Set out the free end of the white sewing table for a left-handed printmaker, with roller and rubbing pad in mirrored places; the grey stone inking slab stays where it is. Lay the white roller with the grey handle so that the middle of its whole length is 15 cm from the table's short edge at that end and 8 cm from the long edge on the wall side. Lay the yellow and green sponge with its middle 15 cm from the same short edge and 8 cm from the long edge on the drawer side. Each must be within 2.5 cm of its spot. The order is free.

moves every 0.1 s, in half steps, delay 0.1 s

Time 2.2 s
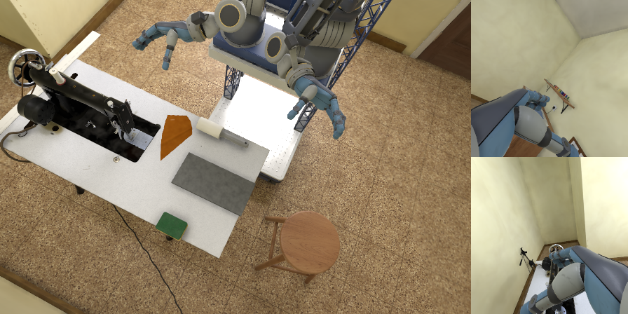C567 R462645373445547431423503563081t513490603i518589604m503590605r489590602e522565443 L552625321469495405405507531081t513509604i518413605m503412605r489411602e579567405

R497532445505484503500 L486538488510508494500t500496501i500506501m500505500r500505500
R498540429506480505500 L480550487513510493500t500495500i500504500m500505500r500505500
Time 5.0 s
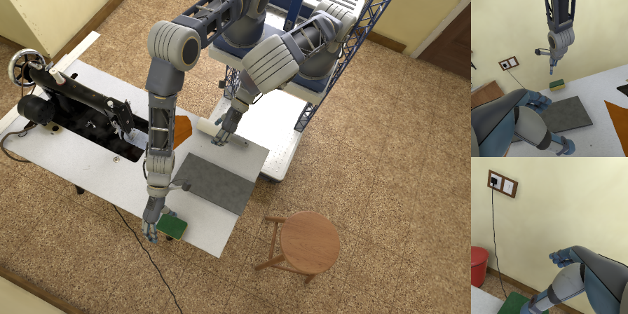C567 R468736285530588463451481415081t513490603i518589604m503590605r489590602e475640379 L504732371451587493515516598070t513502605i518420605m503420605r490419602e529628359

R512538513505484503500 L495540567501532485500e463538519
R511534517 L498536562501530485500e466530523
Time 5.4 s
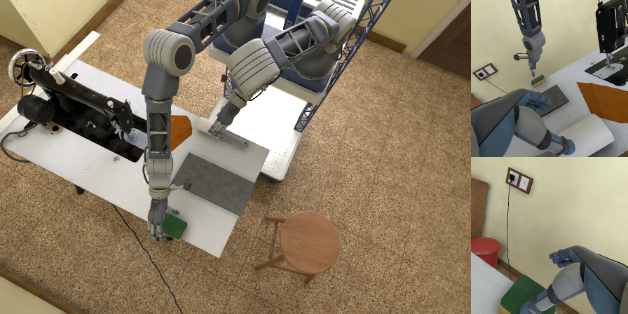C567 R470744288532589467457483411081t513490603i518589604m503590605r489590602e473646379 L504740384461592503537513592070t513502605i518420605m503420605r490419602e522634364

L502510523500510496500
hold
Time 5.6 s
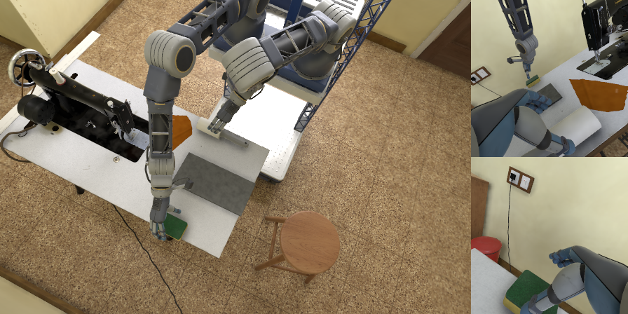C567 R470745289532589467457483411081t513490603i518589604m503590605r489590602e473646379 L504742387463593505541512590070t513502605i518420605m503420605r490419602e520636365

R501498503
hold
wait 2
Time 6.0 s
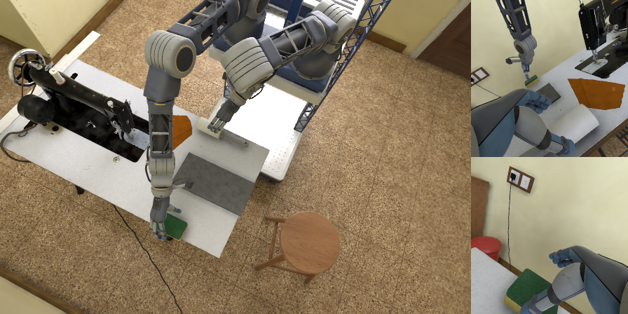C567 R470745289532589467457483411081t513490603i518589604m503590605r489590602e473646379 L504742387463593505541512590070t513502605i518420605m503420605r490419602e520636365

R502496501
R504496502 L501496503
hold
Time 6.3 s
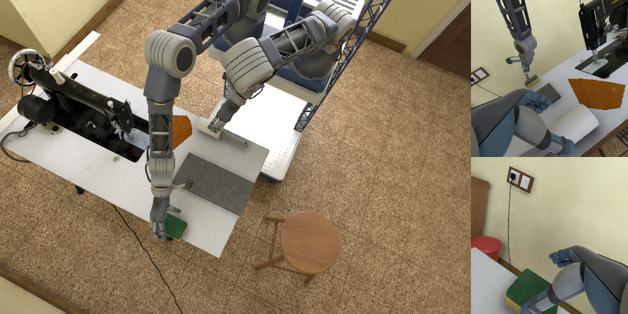C567 R470745289532589467457483411081t513490603i518589604m503590605r489590602e473646379 L504741387463593505541512590070t513502605i518420605m503420605r490419602e520636365

hold
hold
R502514501500498500500 L500518500
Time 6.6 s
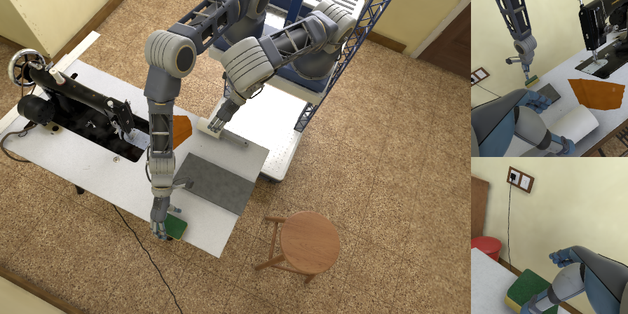C567 R470745289532589467457483411081t513490603i518589604m503590605r489590602e473646379 L504741387463593505541512590070t513502605i518420605m503420605r490419602e520636365

R502532501 L499538497
R499546502 L496554494
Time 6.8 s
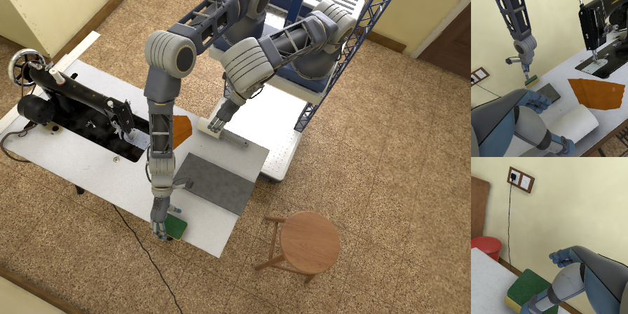C567 R471747289532589468458483411081t513490603i518589604m503590605r489590602e473649379 L504744387463593505541512590070t513502605i518420605m503420605r490419602e519640365

R500548500499498502500 L494558495
R500544500 L496552495
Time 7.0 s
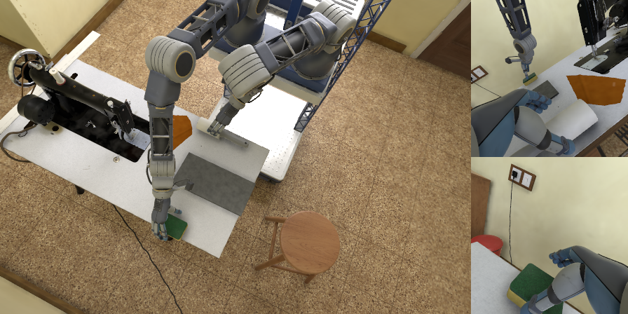C567 R470753289532589468458483411081t513490603i518589604m503590605r489590602e473655378 L503750386463593505541512590070t513502605i518420605m503420605r490419602e518646364

R499534502500500500500 L497538496
R501516503 L500520500
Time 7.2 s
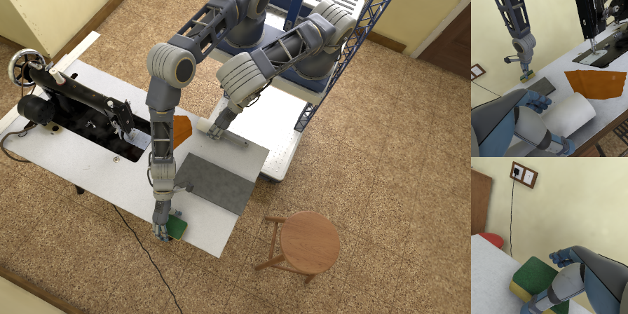C567 R470757289532589468459482411081t513490603i518589604m503590605r489590602e473659378 L503756386463593505541512590070t513502605i518420605m503420605r490419602e518650364

hold
R502498501
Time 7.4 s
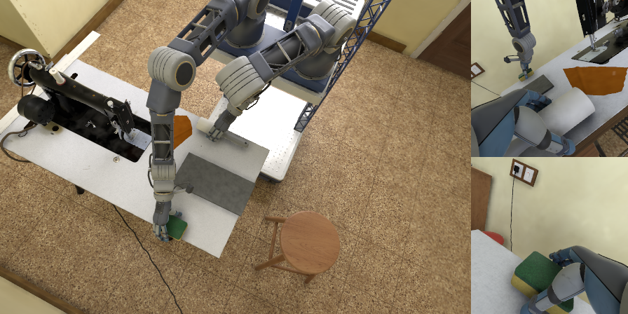C567 R470759289532589468459483411081t513490603i518589604m503590605r489590602e473660378 L503757386463593505541512590070t513502605i518420605m503420605r490419602e518651364

L500498500
Rt500505501i500495501m500494500r500494500 Lt500494500i500506500m500506500r500506500
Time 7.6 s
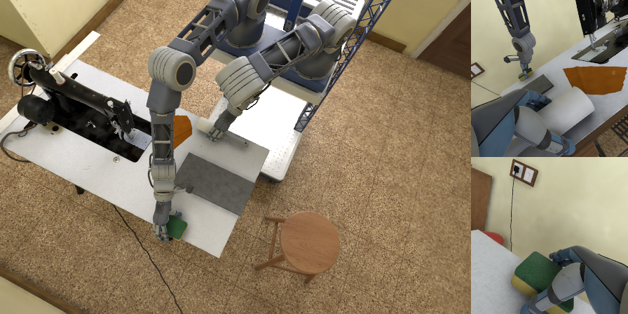C567 R470759289532589468459483411081t513490603i518589604m503590605r489590602e473660378 L503757386463593505541512590070t513502605i518420605m503420605r490419602e518651364

Rt500512501i500488501m500488500r500488500 Lt500488500i500512500m500512500r500512500
Rt500513501i500487501m500488500r500488500 Lt500489500i500511500m500512500r500512500
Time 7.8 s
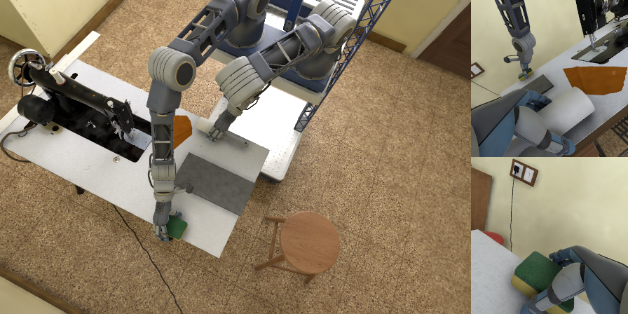C567 R470759289532589468459483411080t513493604i518585605m503586605r490586602e473660378 L502757386463593505541512590063t513499605i518423606m504423605r490422602e518651364

Rt500505500i500496500m500495500r500495500 Lt500489500i500511500m500511500r500511500
Rt500504500i500497500m500496500r500496500 Lt500502500i500501500m500505500r500505500
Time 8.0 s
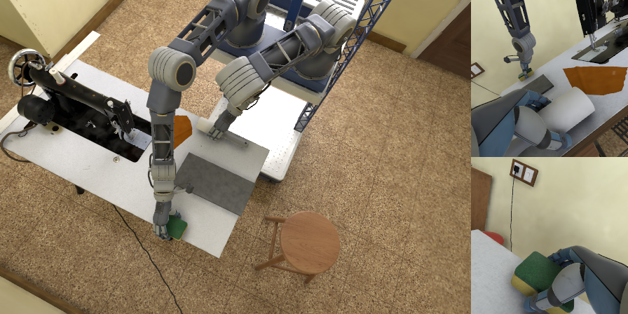C567 R470759289532589468459483411064t513501605i518577606m503578605r490578602e473660378 L502757386463593505541512590049t513492605i518430605m504431605r490431602e518651364

Rt500506500i500497500m500498500r500495500 Lt500495500i500502500m500500499r500501500
Rt500514500i500492500m500496500r500495500 Lt500485498i500505499m500500499r500501500
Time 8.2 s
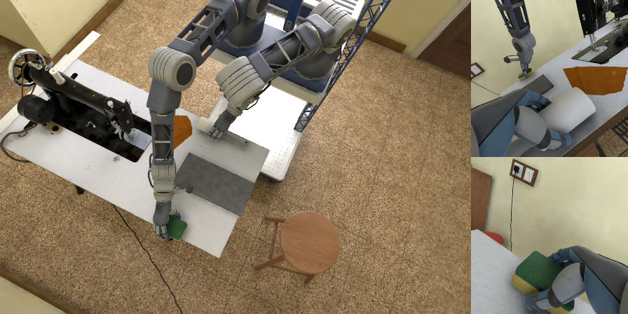C567 R470759289532589468459483411063t513502605i518577606m503577605r490577602e473660378 L502757386463593505541512590049t513494605i518432606m503433606r490433602e518651364

Rt501521499i500489500m500494500r500495500 Lt501478497i500509499m500502499
R501496503i500489500m500494500r500495500 L502496501t501481498m500504500
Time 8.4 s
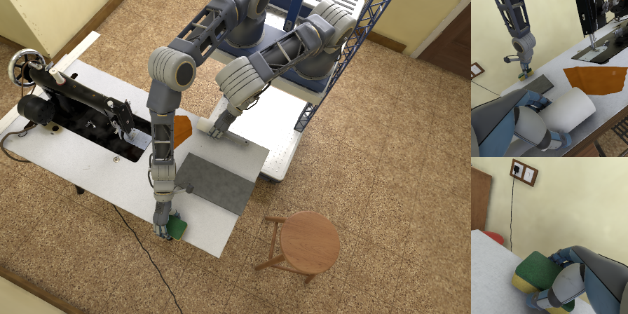C567 R470759289532589468459483411055t513507605i518574606m503575605r490574602e473660378 L502757386463593505541512590047t513491605i518431605m503431605r489432602e518651364

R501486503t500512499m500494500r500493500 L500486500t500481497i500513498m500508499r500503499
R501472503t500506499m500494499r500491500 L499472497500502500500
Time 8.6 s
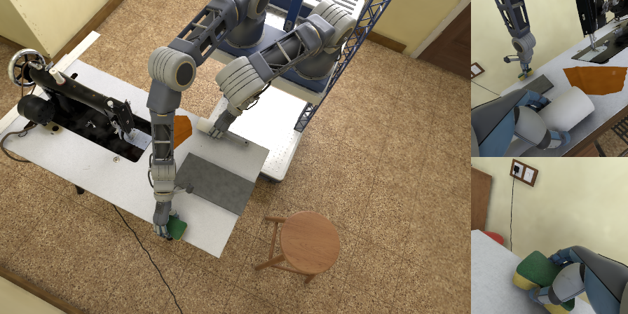C567 R470759289532589468459483411045t514514605i518570606m503572605r489572602e473659378 L503757386463593505541512590046t513490605i518431605m503431605r489432602e518650364

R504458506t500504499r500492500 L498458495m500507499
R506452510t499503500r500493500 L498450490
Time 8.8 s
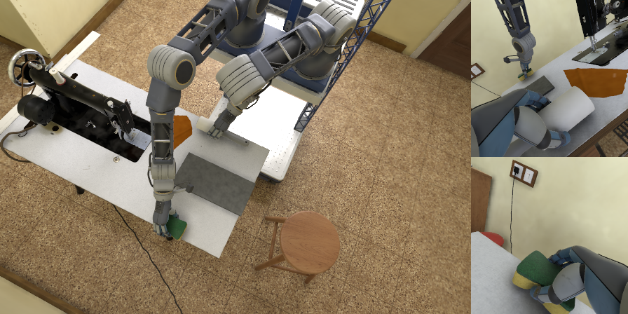C567 R470755289532589468459483411043t514513605i518568606m503569605r489568603e473655378 L502754385463593505542512590046t513491604i518432605m503432605r489432602e519645364

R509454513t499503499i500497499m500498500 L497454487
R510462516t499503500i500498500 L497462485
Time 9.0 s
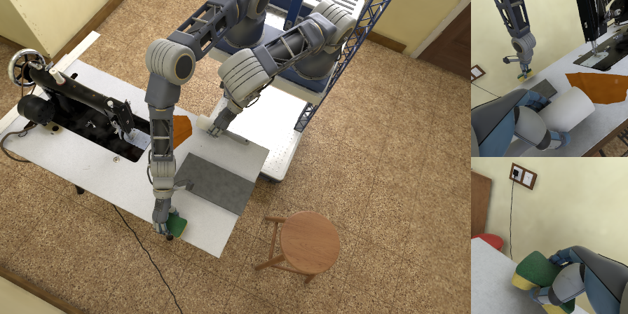C567 R471750290532589468459483411045t513511605i518568606m503568605r489566603e473649379 L502748384463593505542512590046t513491604i518432605m503432605r489432602e520639364

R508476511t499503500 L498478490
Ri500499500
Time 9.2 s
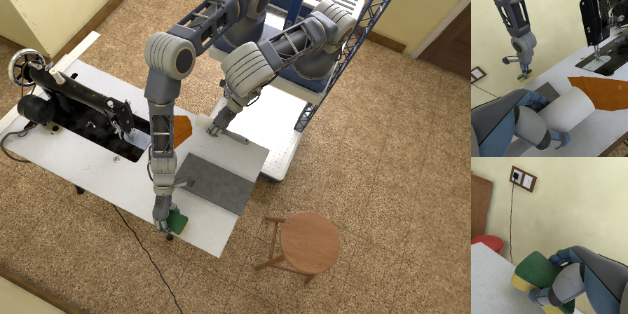C567 R472747292532589468459483411046t513509604i518568605m503568605r489565603e473645379 L501745382463593505542512590046t513491604i518432605m503432605r489432602e521636363

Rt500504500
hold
